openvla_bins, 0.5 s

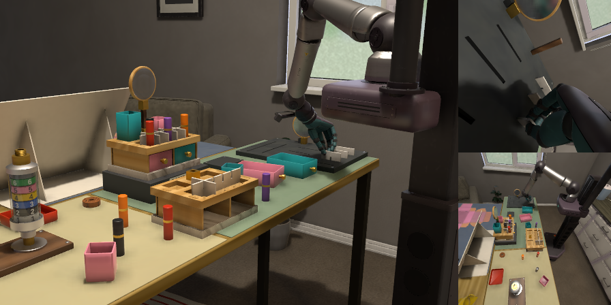R 344 -5 1789, 33 94 -2, 59 -19 78, 0, tips 15 39 124, 22 53 126, 4 53 125, -13 49 122, -28 49 110. Base. Camera 452, 1 -97 -24

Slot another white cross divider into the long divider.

128 119 125 128 128 128 0 128 128 128 128 128 128 128 128 128 128 127 128 128 128 128 128 128 128
